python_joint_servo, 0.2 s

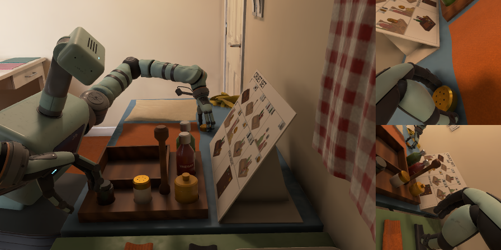R joints 137 142 -80 126 159 -75 -21, 416 -355 173, 38 14 -91, 52 79 33, 40, tips 13 13 104, 18 66 105, 4 65 105. L joints 85 108 -60 103 149 -66 -28, 552 369 15, 0 0 -100, -57 82 0, 50, tips 13 -8 105, 17 -71 106, 4 -70 105. Torso joints 46. Base. Camera 671 -783 482, -15 92 -37, 99 15 -2
right.servo_j([2.389, 2.481, -1.400, 2.202, 2.783, -1.304, -0.368])
right.gripper.move(0.040)
right.move_thumb(0.013, 0.013, 0.104)
right.move_index(0.018, 0.066, 0.105)
right.move_middle(0.004, 0.065, 0.105)
left.servo_j([1.482, 1.893, -1.046, 1.792, 2.601, -1.158, -0.483])
left.gripper.move(0.050)
left.move_thumb(0.013, -0.008, 0.105)
left.move_index(0.017, -0.071, 0.106)
left.move_middle(0.004, -0.070, 0.105)
torso.move(0.046)
base.move(0.000, 0.000, 0.000)

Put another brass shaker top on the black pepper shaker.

right.move_middle(0.004, 0.066, 0.105)
left.gripper.move(0.042)
left.move_thumb(0.013, -0.012, 0.105)
left.move_index(0.017, -0.067, 0.106)
left.move_middle(0.004, -0.065, 0.105)
